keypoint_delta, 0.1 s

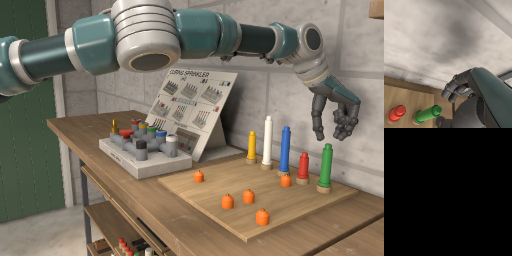R 311 175 692, 0 100 0, 98 0 21, 31, tips 15 24 124, 24 70 125, 6 69 125, -10 40 66, -21 39 59. Base. Camera 322, 0 23 97, 100 0 0

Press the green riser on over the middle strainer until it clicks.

R499512500496500500505500502t500500499i500500500m500500500r500500500l500500501 B500500500
